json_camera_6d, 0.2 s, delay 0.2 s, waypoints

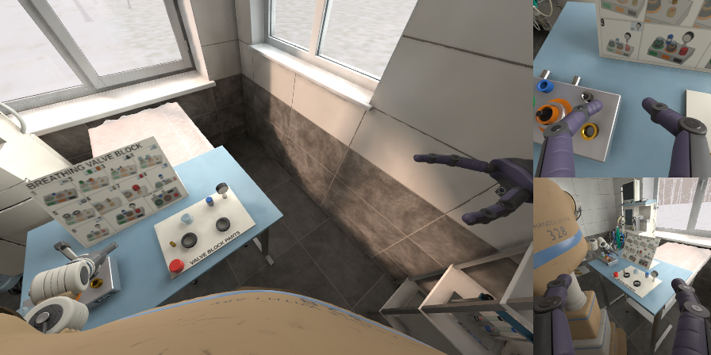R 322 11 323, -98 7 19, 8 -70 71, 126, tips 0 -74 146, 0 74 147. L -541 256 573, -49 16 86, 65 -59 48, 51, tips 0 34 146, 0 -33 146. Base. Camera 729, 0 -62 -78
{"right": {"position": [0.322, 0.011, 0.323], "rotation": [-0.182, -0.711, -0.679, 0.084, -0.699, 0.710], "gripper": 0.126, "thumb": [0.000, -0.074, 0.146], "index": [0.000, 0.074, 0.147]}, "left": {"position": [-0.541, 0.256, 0.573], "rotation": [-0.580, -0.792, -0.188, 0.650, -0.590, 0.480], "gripper": 0.051, "thumb": [0.000, 0.034, 0.146], "index": [0.000, -0.033, 0.146]}, "base": [0.000, 0.000, 0.000]}

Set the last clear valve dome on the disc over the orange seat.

{"right": {"position": [0.322, 0.011, 0.323], "rotation": [-0.183, -0.710, -0.680, 0.084, -0.700, 0.709], "gripper": 0.126, "thumb": [0.000, -0.074, 0.146], "index": [0.000, 0.074, 0.147]}, "left": {"position": [-0.459, 0.208, 0.631], "rotation": [-0.453, -0.883, -0.121, 0.803, -0.463, 0.375], "gripper": 0.051, "thumb": [0.000, 0.034, 0.146], "index": [0.000, -0.034, 0.146]}, "base": [0.000, 0.000, -0.001]}
